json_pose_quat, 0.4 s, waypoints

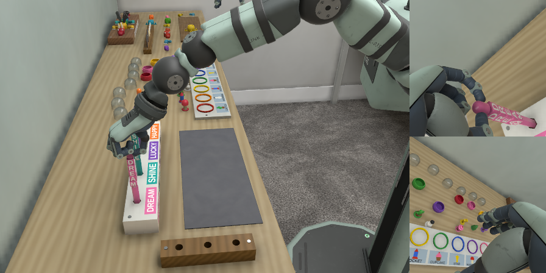R 546 -265 331, 0 0 -100, 97 -26 0, 81, tips 13 -10 103, 18 89 104, 3 90 105, -11 90 102. L 649 398 167, 0 0 -100, -87 -50 0, 2, tips 10 -28 90, 20 -49 92, 5 -36 61, -8 -34 54. Base. Camera 361 940 600, 19 -82 -54, -98 -22 -1
{"right": {"position": [0.546, -0.265, 0.331], "rotation": [0.000, 0.793, 0.609, 0.000], "gripper": 0.081, "thumb": [0.013, -0.010, 0.103], "index": [0.018, 0.089, 0.104], "middle": [0.003, 0.090, 0.105], "ring": [-0.011, 0.090, 0.102]}, "left": {"position": [0.649, 0.398, 0.167], "rotation": [0.001, 0.866, -0.500, 0.002], "gripper": 0.002, "thumb": [0.010, -0.028, 0.090], "index": [0.020, -0.049, 0.092], "middle": [0.005, -0.036, 0.061], "ring": [-0.008, -0.034, 0.054]}, "base": [0.000, 0.000, 0.000]}

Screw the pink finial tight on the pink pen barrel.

{"right": {"rotation": [0.001, 0.793, 0.609, -0.001]}, "left": {"gripper": 0.004, "thumb": [0.005, -0.026, 0.090], "index": [0.025, -0.050, 0.092]}}
